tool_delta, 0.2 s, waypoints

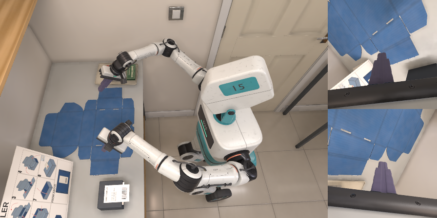R -338 1011 740, -61 79 -11, -74 -61 -29, 0. L -273 1027 395, -45 89 8, 81 45 -38, 0. Base. Camera 2005, 1 86 52, 100 -1 0

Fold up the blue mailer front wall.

R471504522497496509501 L475480520508494485500 B500500500
